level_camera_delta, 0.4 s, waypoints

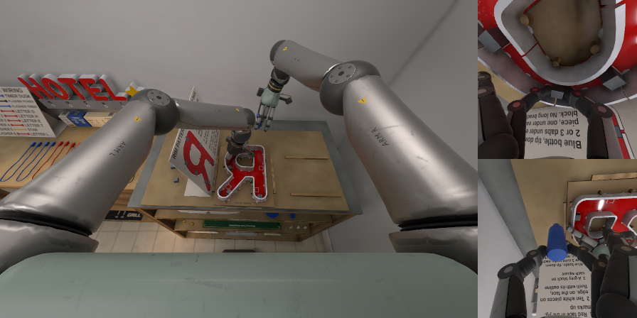R 101 516 604, -27 96 0, 0 0 -100, 28, tips 0 -24 144, 23 77 145, 0 22 147, -23 78 145. L -32 675 499, -18 95 27, -56 13 -82, 18, tips 0 19 145, 23 -100 132, 0 -16 147, -23 -99 132. Base. Head 0 55. Camera 729, 0 82 57, 100 0 0

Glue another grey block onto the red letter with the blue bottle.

R500500500500500500485t500509497i500500500m500486495r500500500 L501505500500500500496t500499499i500501500m500502499r500499499 B500500500
